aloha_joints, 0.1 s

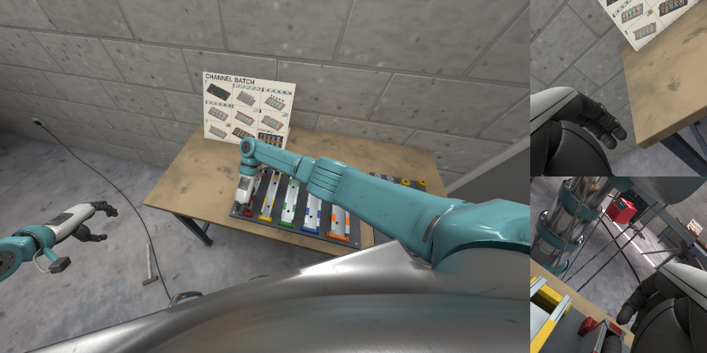R joints 53 1 -60 41 85 -94 -113, 394 -24 41, -12 7 -99, -80 58 14, 7, tips 18 31 107, 18 62 107, 7 43 73. L joints -17 51 11 118 52 -50 -1, 401 380 136, 13 -3 -99, -96 26 -14, 50, tips 15 -14 125, 21 -79 126, 4 -79 125. Torso joints 399. Base. Head -15 55. Camera 110 -18 638, 55 -15 -82, -26 -97 0
[-0.294, 0.886, 0.188, 2.054, 0.899, -0.877, -0.010, 0.52, 0.015, -0.014, 0.125, 0.021, -0.079, 0.126, 0.004, -0.079, 0.125, 0.931, 0.016, -1.047, 0.715, 1.481, -1.637, -1.971, 0.08, 0.018, 0.031, 0.107, 0.018, 0.062, 0.107, 0.007, 0.043, 0.073, 0.399, 0.000, 0.000, 0.000, -0.261, 0.961]

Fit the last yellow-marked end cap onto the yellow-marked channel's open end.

[-0.294, 0.886, 0.188, 2.054, 0.899, -0.877, -0.010, 0.53, 0.015, -0.014, 0.125, 0.021, -0.079, 0.126, 0.004, -0.080, 0.125, 0.931, 0.016, -1.047, 0.714, 1.481, -1.637, -1.972, 0.05, 0.018, 0.033, 0.106, 0.018, 0.061, 0.108, 0.007, 0.044, 0.074, 0.399, 0.000, 0.000, 0.000, -0.261, 0.961]
